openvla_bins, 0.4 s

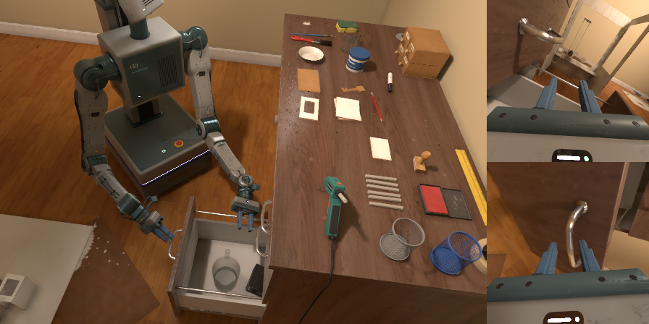R -305 307 1355, 67 68 28, 67 -40 -62, 34. L 6 259 1319, -1 77 -64, -90 -29 -34, 34. Camera 1583, 7 -63 -77

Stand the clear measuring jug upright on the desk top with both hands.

137 110 87 123 101 128 80 135 153 118 124 105 109 80
